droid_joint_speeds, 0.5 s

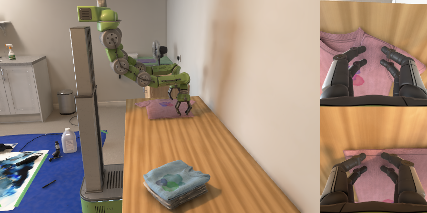R joints -15 16 29 46 144 111 -21, 561 -71 27, -1 0 -100, -100 1 1, 34, tips 18 -25 146, 18 25 147, -18 25 147, -18 -25 146. L joints 11 15 27 50 143 112 -48, 563 288 27, 0 -1 -100, 100 0 0, 35, tips 19 25 147, 18 -25 147, -18 -24 147, -18 25 147. Torso joints 782. Base. Camera 187 -1747 688, 11 93 -34, 99 -12 -1

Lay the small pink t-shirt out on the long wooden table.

[0.00, 0.03, -0.07, -0.03, 0.04, -0.09, 0.04, 0.73, 0.000, 0.000, 0.000, 0.000, 0.000, 0.000, 0.000, 0.000, 0.000, 0.000, 0.000, 0.000, 0.00, 0.04, -0.07, -0.04, 0.05, -0.10, 0.05, 0.72, 0.000, 0.000, 0.000, 0.000, 0.000, 0.000, 0.000, 0.000, 0.000, 0.000, 0.000, 0.000, 0.000, 0.000, 0.000, 0.000]
